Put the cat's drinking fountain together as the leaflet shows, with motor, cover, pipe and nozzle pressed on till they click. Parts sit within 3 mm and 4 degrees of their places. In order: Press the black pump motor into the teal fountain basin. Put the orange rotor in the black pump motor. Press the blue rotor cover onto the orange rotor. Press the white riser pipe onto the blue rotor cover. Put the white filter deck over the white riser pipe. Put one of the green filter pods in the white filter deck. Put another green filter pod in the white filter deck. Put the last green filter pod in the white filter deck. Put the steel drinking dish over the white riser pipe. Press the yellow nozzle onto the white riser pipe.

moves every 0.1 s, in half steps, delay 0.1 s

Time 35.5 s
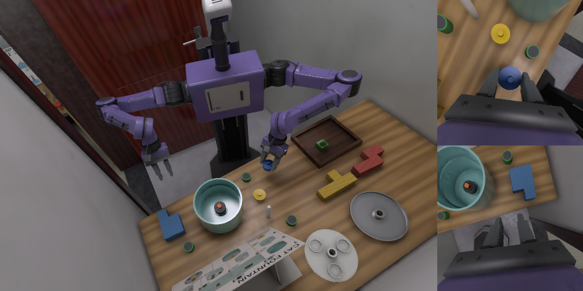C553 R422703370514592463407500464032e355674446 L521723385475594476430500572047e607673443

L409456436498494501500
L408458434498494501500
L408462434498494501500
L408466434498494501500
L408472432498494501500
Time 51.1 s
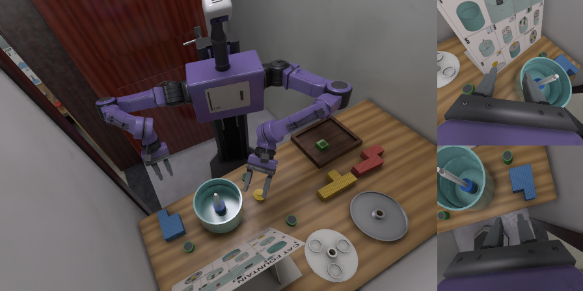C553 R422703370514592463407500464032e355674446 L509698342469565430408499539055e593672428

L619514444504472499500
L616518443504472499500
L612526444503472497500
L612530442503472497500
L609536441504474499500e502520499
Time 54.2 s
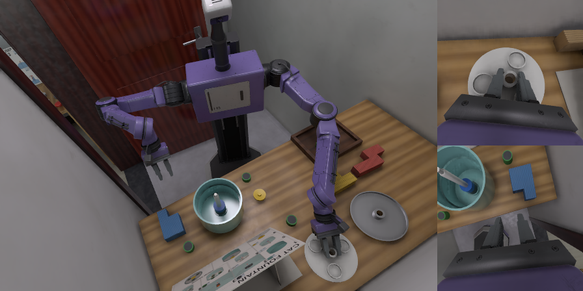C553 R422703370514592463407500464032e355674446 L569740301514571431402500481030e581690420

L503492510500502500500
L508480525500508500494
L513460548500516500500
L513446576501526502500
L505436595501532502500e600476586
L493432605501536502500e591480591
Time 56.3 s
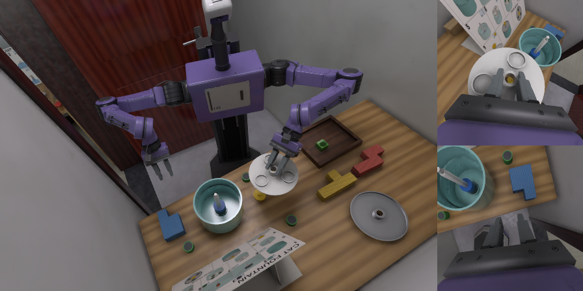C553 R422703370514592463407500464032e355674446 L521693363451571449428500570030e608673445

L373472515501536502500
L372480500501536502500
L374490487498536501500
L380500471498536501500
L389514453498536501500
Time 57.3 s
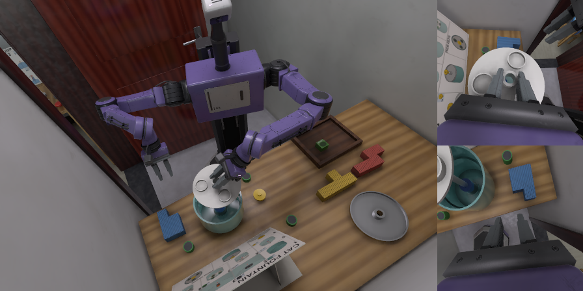C553 R422703370514592463407500464032e355674446 L470693352431571484477499597030e570672415

hold
L504508499
L502502499500500500500
hold
hold
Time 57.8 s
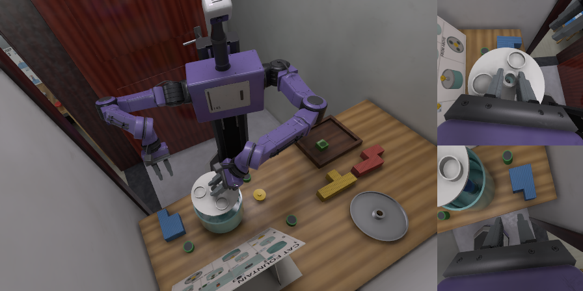C553 R422703370514592463407500464032e355674446 L469698349431571486480500598030e567674414

L502510499
L502522499
L502532499
L502536499
L502540499
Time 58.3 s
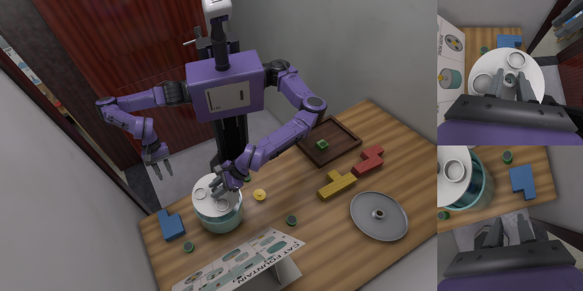C553 R422703370514592463407500464032e355674446 L469701349431571487480499598030e567676413

L500544500
L500550500
L500554500
L501556502
L501552502
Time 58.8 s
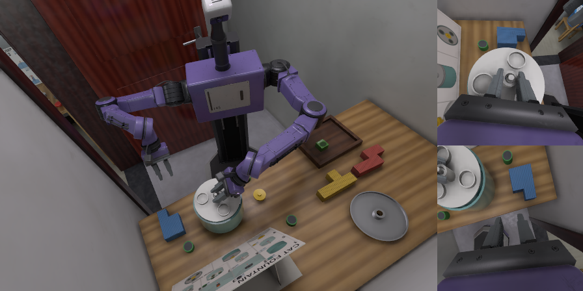C553 R422703370514592463407500464032e355674446 L469712349431571486480499598030e568682413

L500544500
L502534499
L500524500
L500516500
hold
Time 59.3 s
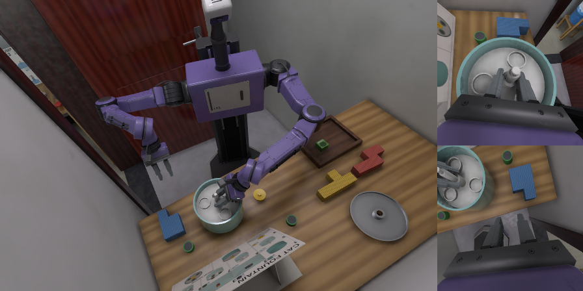C553 R422703370514592463407500464032e355674446 L469722349431571487480499598030e568686414

hold
hold
L503502501503500501518
hold
hold
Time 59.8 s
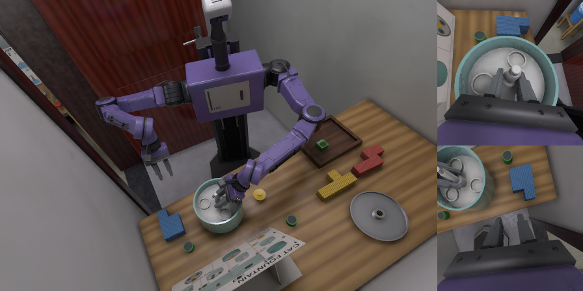C553 R422703370514592463407500464032e355674446 L469723349431571486480500598044e568687414

L500500500500500500500
hold
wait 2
R521488508 L511468503
R545476517503498501500 L526436504
R577478524505496503500 L548408506501494497500
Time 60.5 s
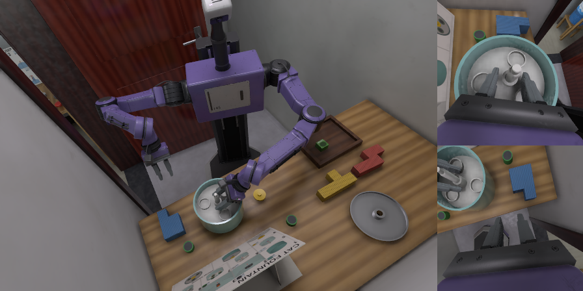C553 R423702371514592463407500464032e356673446 L469722349431571487480499598048e569687414

R601492527508494504500 L563408506504486492500
R613506527508494504500 L586434500507474487500
R617514526507492502534e555444428 L607468494510466484500
R617522526507492502500e563452426 L621500492512462484500
R617526526507492502500e572458423 L625518490511460482500
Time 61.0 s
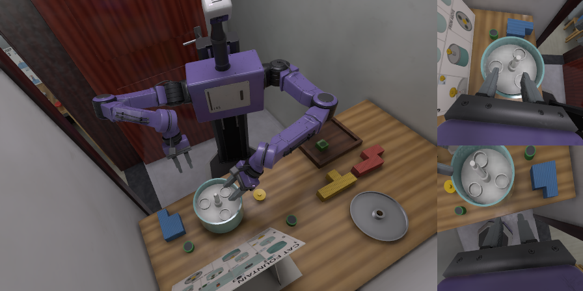C553 R445701376513594468408499460046e364660433 L486705349438576480467498594048e580675418

R615528525507494502500 L624530488511460482500
R614532523507494502500 L622534489511460482500e549496535
R612538524507494502500 L620538490511460482500e541500531
R612544522507492502500 L618540490511462482500e537494532
R607550521507492502500 L614538489509464482500e529492526
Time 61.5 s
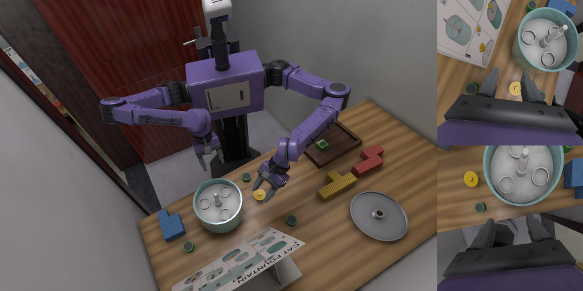C553 R471708382511596474410499456066e383651415 L514711347457585470438497578048e592673427

R604556518507492502500 L600532492507468483500
R595566516506494500500 L564520497505478488500
R585574511506494500500 L529508499
R561576506506494500500 L506500500501498497500
R539570503504494501500
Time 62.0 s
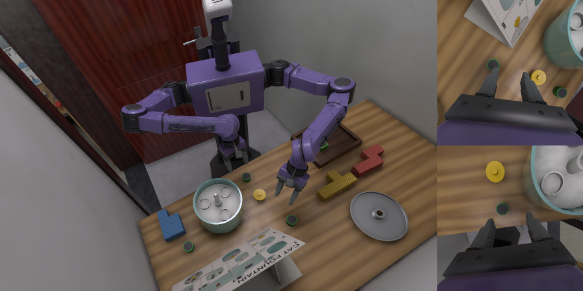C553 R494722386510598480413499451066e406653403 L533718346473590467423500563048e597672432

R518546498
hold
hold
R498500501
hold
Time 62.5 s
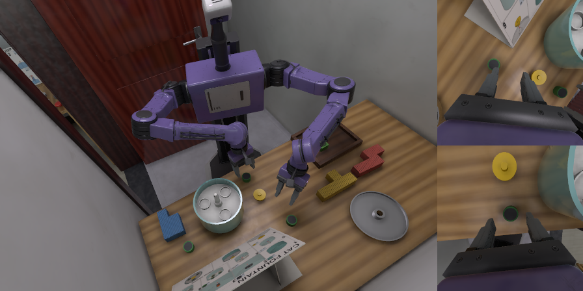C553 R499731387510598483414500449066e413657399 L533717345473591467423500563048e597672432

R500504500
R501520497
R501538497
R501548496
R501546496
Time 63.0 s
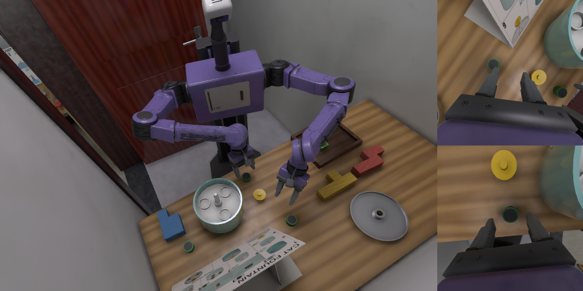C553 R500734386510598482414500449066e413659399 L533717346473591467423500563048e597672432

R501538496
R501528497
R500516500
hold
hold
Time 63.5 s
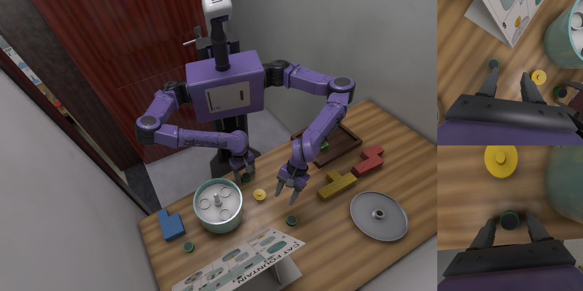C553 R500742386510598483414500449066e414663397 L533717345473591467423500563048e597672432

hold
R500498500500500500468
hold
hold
R500500500
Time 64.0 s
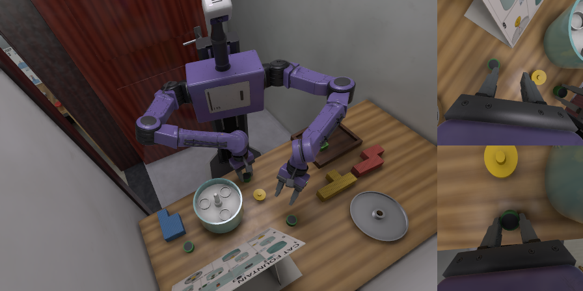C553 R500742386510598483414500449038e414663397 L533717345473591467423500563048e597672432

R500488500
R500468500500500500494
R499438498
R496412493
R490396482500502500500
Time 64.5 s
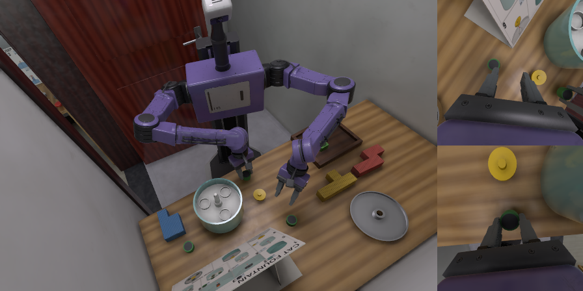C553 R500735385510598482414500449038e413660398 L533718345473591467423500563048e597672432

R484390469
R480392456
R475396447
R473402439500502500500
R470406436
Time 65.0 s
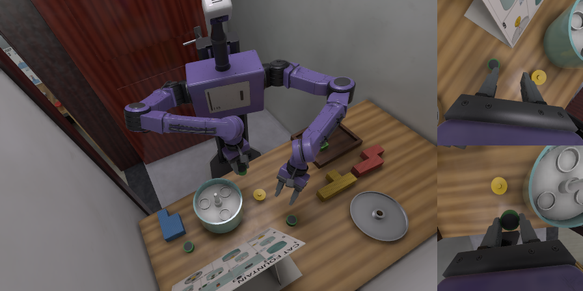C553 R495711377510598483414500450038e408650403 L533717345473591467423500563048e597672432

R467410429
R463416423500502500500
R459426416
R457436411
R454462406
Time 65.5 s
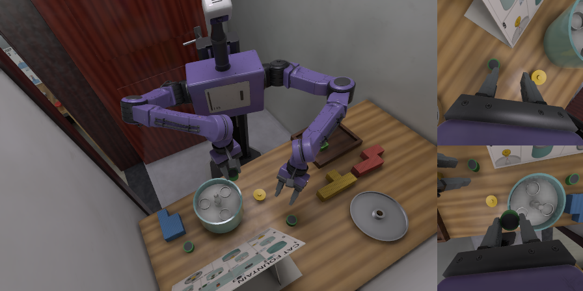C553 R487691359510598483413501451038e407644407 L533717346473591467423500563048e597672432

R453492404498502501500
R458534413
R468572430498502501500
R479596454498502501500
R488604476
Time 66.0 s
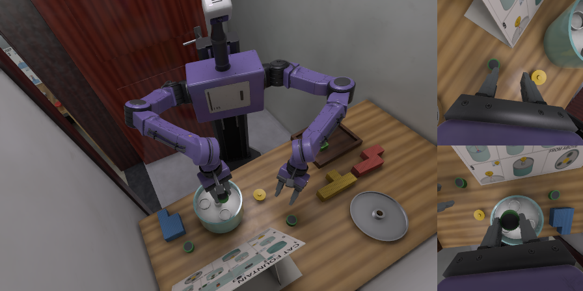C553 R478696340510598483412500452038e409648404 L533717345473591467423500563048e597672432

R495594491500502500500
R497576499
R500550500
hold
R500506500
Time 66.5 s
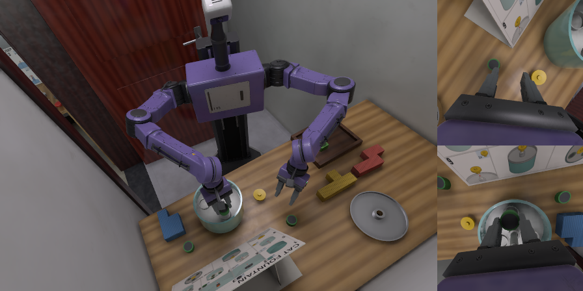C553 R477714338509598483412500453038e407656401 L533717345473591467423500563048e597672432

hold
hold
R500516500
R498534501
R498542501
R498538501
